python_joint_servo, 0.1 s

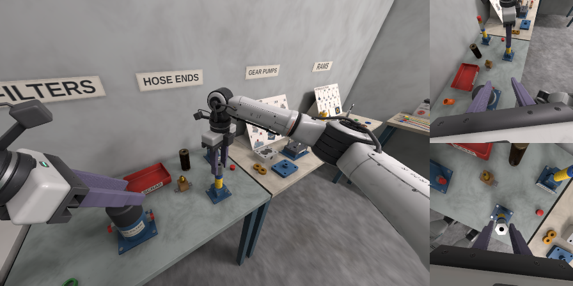R joints 89 24 -78 73 -94 100 12, 551 -142 953, 0 0 -100, 59 -81 0, 45. L joints 73 53 -45 134 -95 87 29, 409 110 1064, 41 -45 -79, -74 -67 0, 56. Torso joints 338. Base. Camera 156 -23 1328, 82 -21 -54, -25 -97 0
right.servo_j([1.547, 0.423, -1.368, 1.278, -1.644, 1.750, 0.213])
right.gripper.move(0.045)
left.servo_j([1.270, 0.925, -0.784, 2.344, -1.652, 1.511, 0.498])
left.gripper.move(0.056)
torso.move(0.338)
base.move(0.000, 0.000, 0.000)

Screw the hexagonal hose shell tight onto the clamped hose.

right.servo_j([1.553, 0.423, -1.377, 1.277, -1.639, 1.746, -0.222])
